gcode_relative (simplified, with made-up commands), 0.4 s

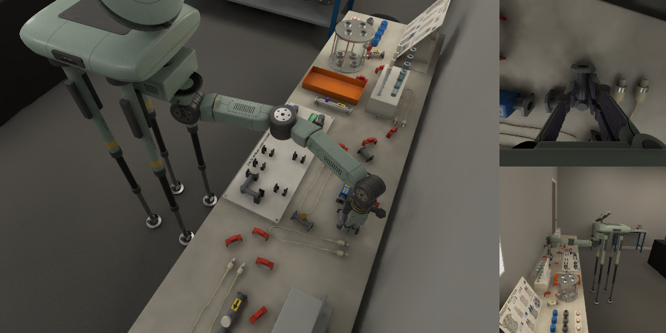R 917 -104 25, 0 0 -100, 16 -99 0, 19. Base. Camera 805 -709 1080, -25 53 -81, 91 41 -1

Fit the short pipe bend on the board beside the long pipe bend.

G91 G1 X0.0 Y0.0 Z13.6 A0.0 B0.0 C0.0 S1.4
